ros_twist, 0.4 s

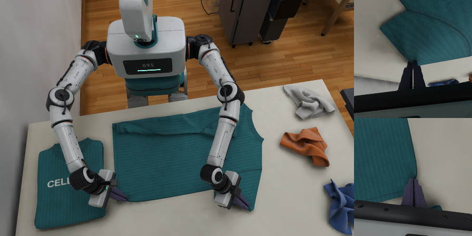R 647 -133 817, 10 33 -94, 97 -25 1, 2. L 705 360 819, 32 57 -76, -87 49 -1, 4. Base. Camera 837 98 1871, -46 1 -89, 6 100 -2

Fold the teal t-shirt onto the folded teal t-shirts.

right_twist: {linear: {x: -0.004, y: -0.007, z: 0.016}, angular: {x: 0.00, y: 0.02, z: -0.01}}
right_gripper: {position: 0.000}
left_twist: {linear: {x: -0.006, y: -0.005, z: 0.038}, angular: {x: -0.03, y: 0.01, z: 0.02}}
left_gripper: {position: 0.006}
cmd_vel: {linear: {x: 0.000, y: 0.000}, angular: {z: 0.000}}
